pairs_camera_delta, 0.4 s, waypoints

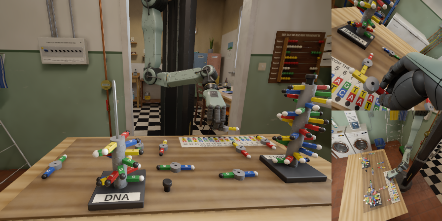R 229 69 752, -1 98 21, -3 21 -98, 9, tips 19 42 148, 30 70 150, 8 70 150, -14 50 70. Base. Camera 342, 1 -96 -26

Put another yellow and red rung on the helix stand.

position x=-73 y=-47 z=-73 rotation rx=-0.2 ry=+11.6 rz=+3.3 grip=-9 thumb thumb_x=+0 thumb_y=+9 thumb_z=-3 index index_x=+0 index_y=-4 index_z=-2 middle middle_x=-1 middle_y=-4 middle_z=-2 ring ring_x=+0 ring_y=+3 ring_z=-3 | base forward=+1 left=+0 turn_left=+0.0
